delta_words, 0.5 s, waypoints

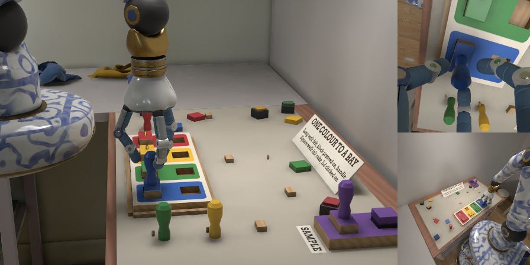R -84 403 1024, 1 100 -1, 99 -1 -11, 38, tips 0 -28 146, 23 13 146, -24 14 146. Base. Camera 507, 0 33 94, 100 0 0

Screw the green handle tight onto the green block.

R right 9 up 36 near 50 ccw 27 open 2t500499501i501500500m499500500 B500500500
